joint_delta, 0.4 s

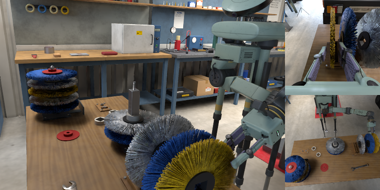R joints -96 82 61 64 82 61 32, 675 621 191, 84 11 -53, 14 -99 0, 34. Torso joints 573. Base. Camera 1053 1009 502, -32 -90 -31, -95 32 4

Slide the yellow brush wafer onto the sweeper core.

R504499503499505493497500
